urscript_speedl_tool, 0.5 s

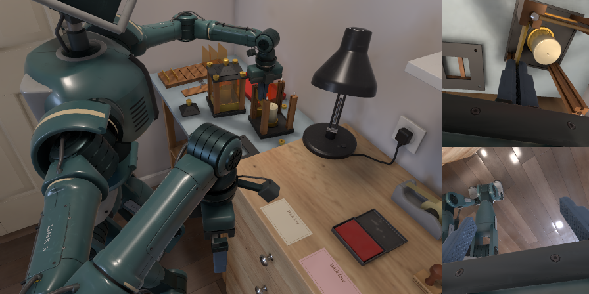R -10 521 345, 0 100 -1, 13 -1 -99, 110. L 146 662 1013, -1 100 1, 95 0 30, 2. Base. Camera 1597, 0 67 75, 100 0 0

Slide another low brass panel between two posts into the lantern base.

speedl(in_tool([0.000, 0.000, 0.000, 0.00, 0.00, 0.00]), a=5) # right
rq_move(0) # right
speedl(in_tool([-0.002, -0.001, 0.154, 0.00, 0.00, 0.00]), a=5) # left
rq_move(255) # left
set_base([0.000, 0.000, 0.000])
